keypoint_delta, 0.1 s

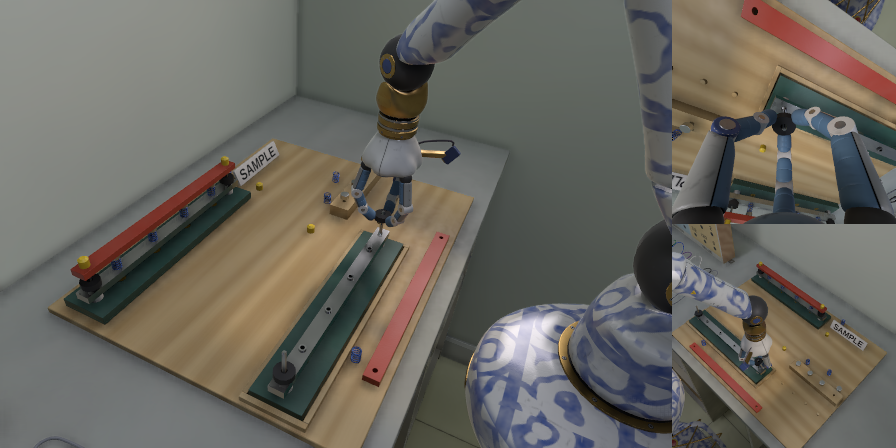R 110 467 649, 0 100 -1, -50 0 -86, 22, tips 0 -18 147, 16 9 146, -17 11 146. Base. Camera 564, 4 61 79, 100 -6 0

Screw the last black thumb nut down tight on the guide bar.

R500517500481500491519501509t500509496i491495496m512492494 B500500500
